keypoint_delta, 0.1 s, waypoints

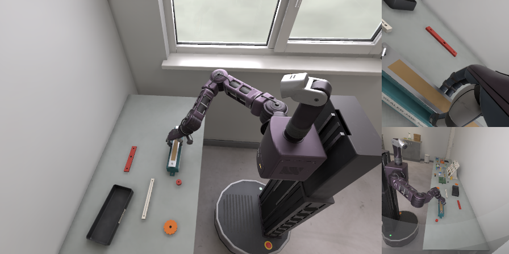R -117 885 584, 0 100 0, -99 0 11, 34, tips 13 15 105, 20 61 105, 5 62 105, -8 34 56, -18 33 50. Base. Camera 942, -3 78 62, 100 4 0

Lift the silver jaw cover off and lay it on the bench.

R500500499485499503516500499t501507499i499498500m500499500r500500499l500500498 B500500500
